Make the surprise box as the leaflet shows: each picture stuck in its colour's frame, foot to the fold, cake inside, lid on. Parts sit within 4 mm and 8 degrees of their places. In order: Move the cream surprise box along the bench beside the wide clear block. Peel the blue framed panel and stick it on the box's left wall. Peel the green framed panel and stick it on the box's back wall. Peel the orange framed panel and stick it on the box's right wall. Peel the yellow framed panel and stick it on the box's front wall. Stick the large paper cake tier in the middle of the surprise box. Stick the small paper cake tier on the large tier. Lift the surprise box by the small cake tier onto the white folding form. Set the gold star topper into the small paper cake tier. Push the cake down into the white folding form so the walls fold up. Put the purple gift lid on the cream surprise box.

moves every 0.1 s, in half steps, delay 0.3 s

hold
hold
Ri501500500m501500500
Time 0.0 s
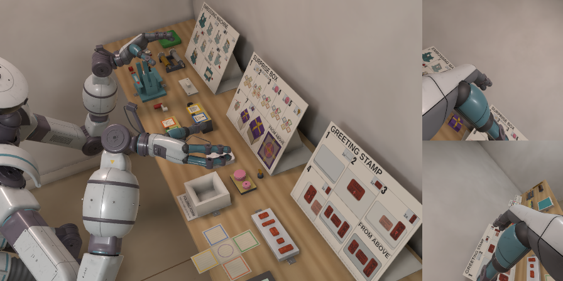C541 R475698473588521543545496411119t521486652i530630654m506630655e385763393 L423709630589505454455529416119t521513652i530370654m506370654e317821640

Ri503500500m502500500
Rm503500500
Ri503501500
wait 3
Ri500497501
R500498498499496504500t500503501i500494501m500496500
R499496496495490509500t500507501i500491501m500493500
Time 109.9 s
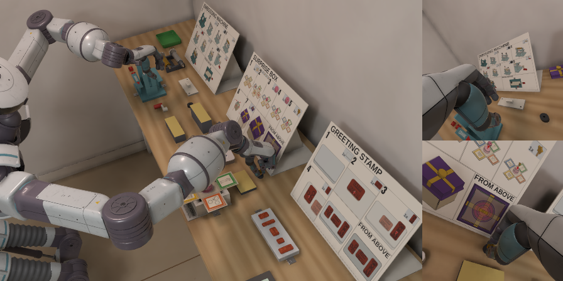C541 R509789531500600500598500521000t521543653i527563655m509554587e417724430 L409748658524594525458533416029t520472653i533424655m510422656e292701690

R498478500
R498470500i502488495m500500497
R494466499t504519494m500501498
R485452492
R468428484500500498500e484468472
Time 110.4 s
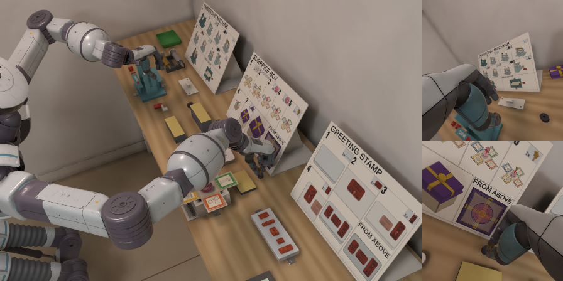C541 R509786531500600500598500521000t521542653i525562654m509554581e417724430 L409748658524594525458533416029t520472653i533424655m510422656e292701690

R446412473i502489495m500501499e474464451
R423412464501500496500e464468438
R406430456e456480427
R397446451499498496500e449488420
R390466448499498496500e445498418
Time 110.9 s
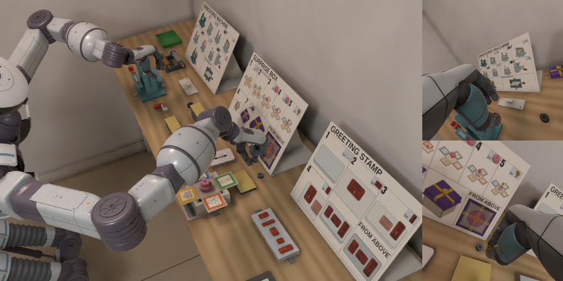C541 R501770527502600500598498521000t521542653i525562654m509555579e414718424 L409748658524594525458533416029t520472653i533424655m510422656e292701690

R386480444e441508417
R388498448500498498500e442516423
R399516452500498498500e445520432
R425524465e457516451
R455526478
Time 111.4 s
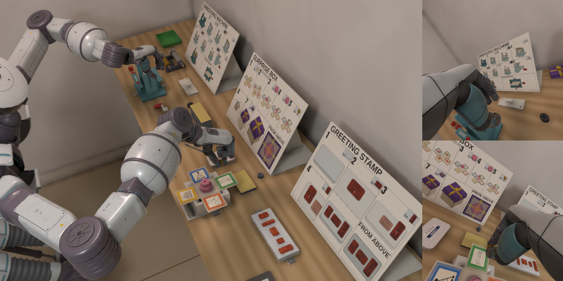C541 R474759515507600501597493522000t521542653i525562654m509556579e401716405 L409748658524594525458533416029t520472653i533424655m510422656e292701690

R481516490500500502500
hold
hold
R500502500t505520494i502490496
hold
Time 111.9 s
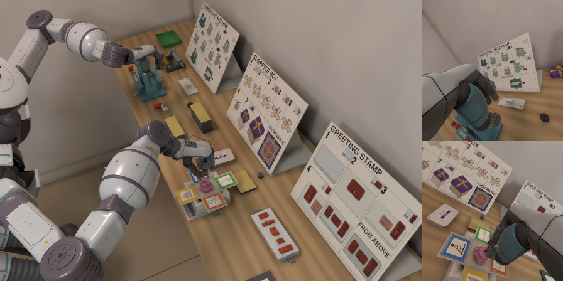C541 R460763509508600501597492523000t521542653i525562654m509556579e391720393 L409748658524594525458533416029t520472653i533424655m510422656e292701690

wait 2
R500504500498496498500
R502506500496492499500
R502512500496490499500
R502514500498492498500
R500514500
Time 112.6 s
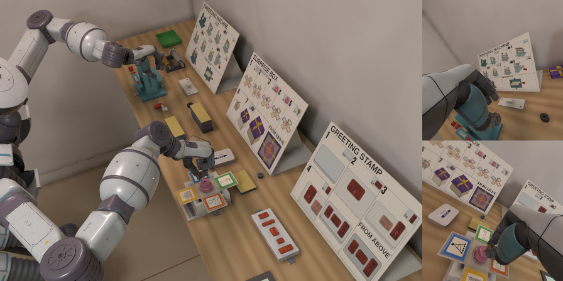C541 R460764509509600500597492525000t522542653i526562654m509556579e391720393 L409748658524594525458533416029t520472653i533424655m510422656e292701690

R500508500
hold
hold
R500506500
R500512500
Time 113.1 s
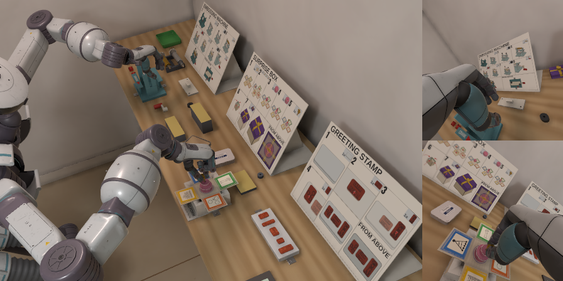C541 R461767509509600499595491529000t522542653i526562654m509556579e391721393 L409748658524594525458533416029t520472653i533424655m510422656e292701690

Rt506520493i501490496
hold
hold
R500492500
R500482500
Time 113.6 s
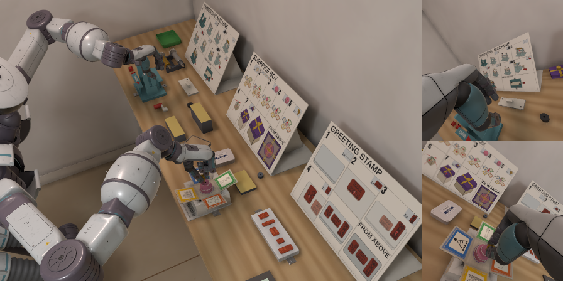C541 R461768509509600499595491529000t522542653i526562654m509556579e391722393 L409748658524594525458533416029t520472653i533424655m510422656e292701690

R502482500
R504492498
hold
R502504500
R500508500
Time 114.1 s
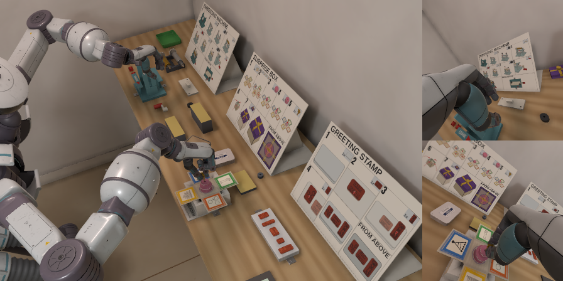C541 R461765509509600499595491529000t522542653i525562654m509556579e391721393 L409748658524594525458533416029t520472653i533424655m510422656e292701690

R500510500
R500508500
hold
hold
hold
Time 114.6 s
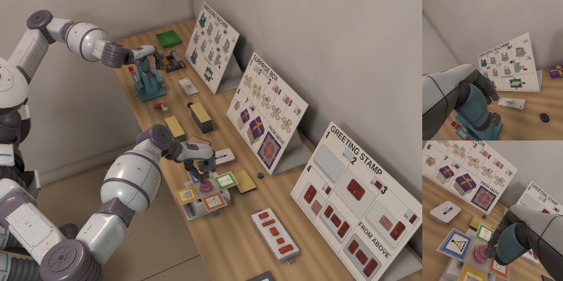C541 R461766509509600499595491529000t522542653i525562654m509556579e391721393 L409748658524594525458533416029t520472653i533424655m510422656e292701690

R500506500t506521493i502491496
R500510500
hold
R500504500
hold
hold
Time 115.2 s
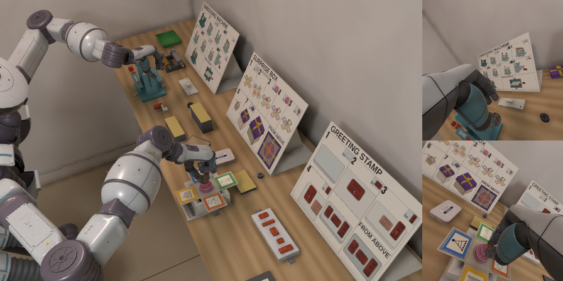C541 R461768509509600499595491529000t523542653i526562654m509556579e391722393 L409748658524594525458533416029t520472653i533424655m510422656e292701690

hold
Rt502511497i500495498
Rt500499500i500501500
hold
Ri500502501
Rt501501500
Rt501501499i500503501
